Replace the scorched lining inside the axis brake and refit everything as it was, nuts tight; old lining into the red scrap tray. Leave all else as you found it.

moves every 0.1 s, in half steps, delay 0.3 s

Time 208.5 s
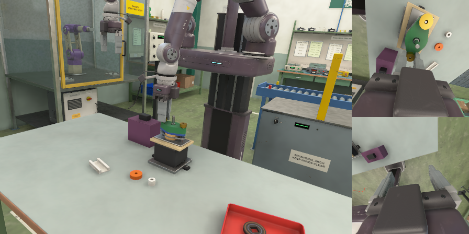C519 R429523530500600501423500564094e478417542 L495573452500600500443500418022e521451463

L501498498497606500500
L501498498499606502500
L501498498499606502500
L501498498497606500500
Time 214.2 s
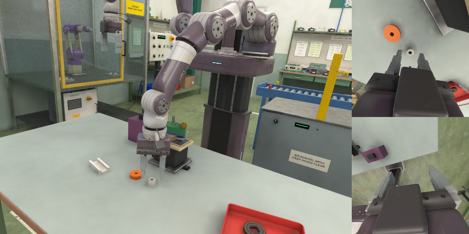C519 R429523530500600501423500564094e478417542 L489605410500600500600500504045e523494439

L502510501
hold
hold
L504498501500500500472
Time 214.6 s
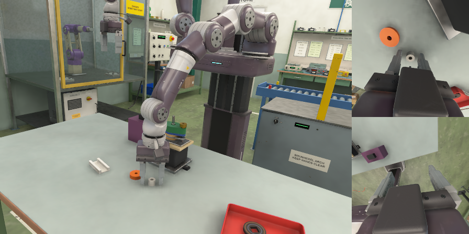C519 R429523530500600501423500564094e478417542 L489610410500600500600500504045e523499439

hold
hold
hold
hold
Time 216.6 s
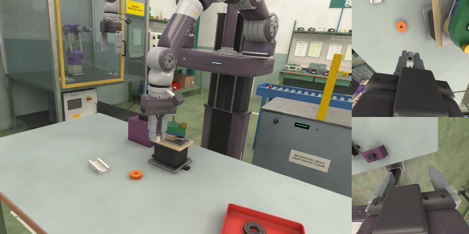C519 R429523530500600501423500564094e478417542 L492570417499600499587501550021e526458445

L534472580503464500500
L534488580501466498500
L532500576501470498500
L524506557503480500500
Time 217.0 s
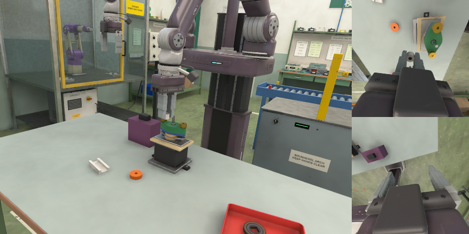C519 R429523530500600501423500564094e478417542 L498561433499600499570501571021e530444454

L516504535503488500500
L508500516
L505500507500498500500
hold
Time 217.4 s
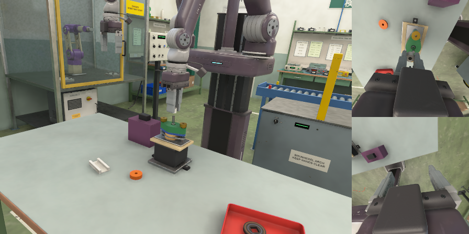C519 R429523530500600501423500564094e478417542 L503561445500600500558500581021e530441460

hold
L504504501
L504510501
L503514500
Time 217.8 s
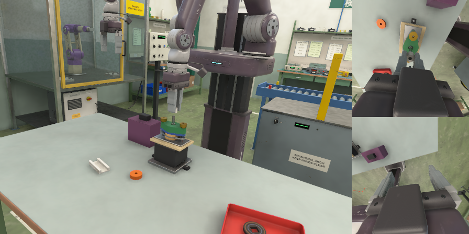C519 R429523530500600501423500564094e478417542 L503561446500600500557500582021e530441461

L503514500
L503512500
L504510501
hold
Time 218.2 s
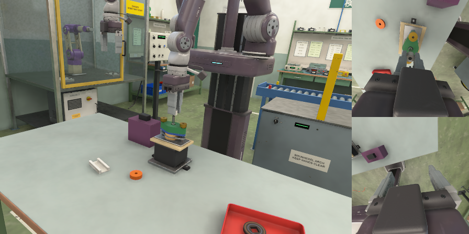C519 R429523530500600501423500564094e478417542 L504564446500600500557500582021e529443460

hold
hold
L503506500
L503512500
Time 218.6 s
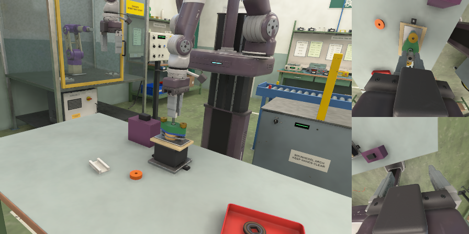C519 R429523530500600501423500564094e478417542 L504566446500600500557500582021e528444460

L503518500
L503520500
L503518500
L503514500
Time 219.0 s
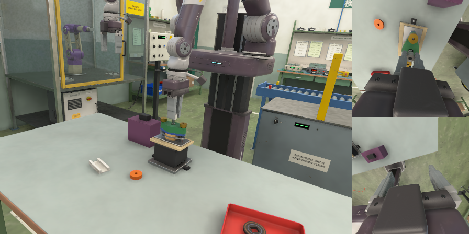C519 R429523530500600501423500564094e478417542 L504568446500600500557500582021e527447459

L503508500
hold
hold
L504500501500500500513
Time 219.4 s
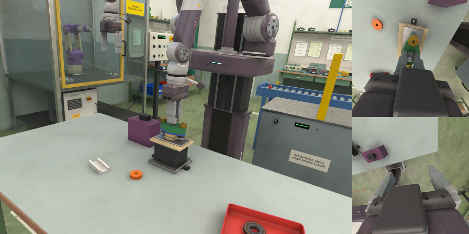C519 R429523530500600501423500564094e478417542 L504572446500600500557500582021e526449458

hold
hold
hold
L503490500
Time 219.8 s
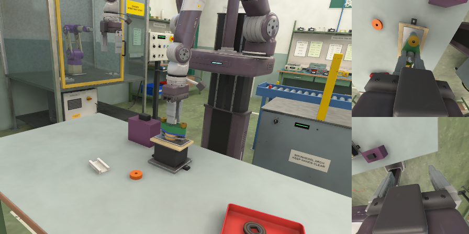C519 R429523530500600501423500564094e478417542 L504572446500600500557500582034e526449458

L502478501
L493464492500498500500
L479452478500494500500
L459458458500488500529
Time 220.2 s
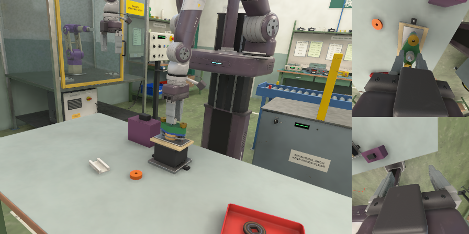C519 R429523530500600501423500564094e478417542 L504570446500600500557500582034e527448459

L440480437500484500500
L432508429500480500500
L432534429500478500500
L440558437499478502500
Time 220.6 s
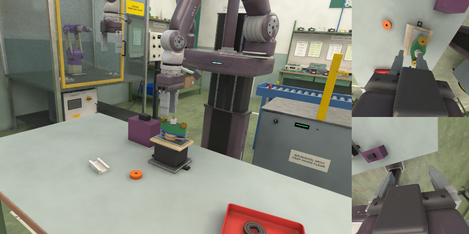C519 R429523530500600501423500564094e478417542 L495562437500600500551500586063e527446457

L448576449499480502500
L461588462499480502500
L472600471498478503500
L483602479498480503500
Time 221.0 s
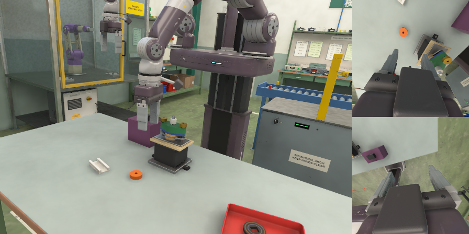C519 R429523530500600501423500564094e478417542 L481574423501600501536499593063e519464449

L491596488499482504500
L498578496499484504500
L500552500499490502500
L502530501499494502500
